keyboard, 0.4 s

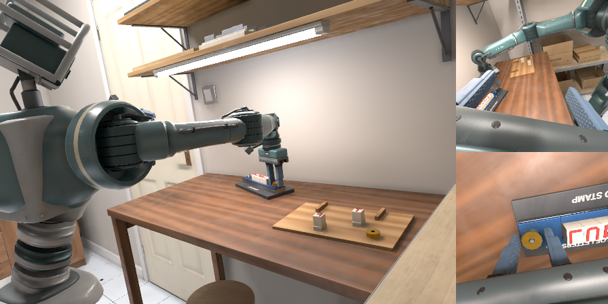R 123 317 1106, 0 100 0, -47 0 88, 37. L -323 54 1158, 72 20 -67, -67 43 -60, 110. Base. Camera 1266, -2 17 99, 99 15 0

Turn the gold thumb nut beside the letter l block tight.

R> x19
